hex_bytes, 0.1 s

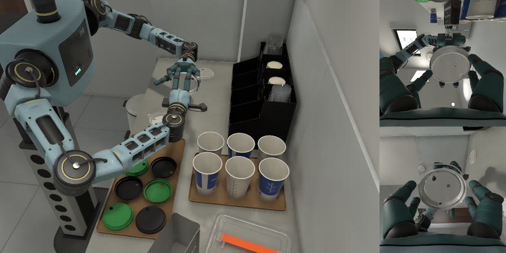R -20 621 904, 13 0 99, -2 100 0, 96, tips 19 -57 131, 19 56 131, -19 56 131, -19 -56 131. L -33 631 933, -14 0 -99, 99 0 -14, 112, tips 19 54 130, 19 -92 115, -19 -29 132, -19 63 131. Base. Camera 855, 0 67 74, 100 0 0

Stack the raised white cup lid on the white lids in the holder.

8008008008008008002288008008008008008008008008008008008008008008008008008000008008008008008008008008187F58007F37FD800800800
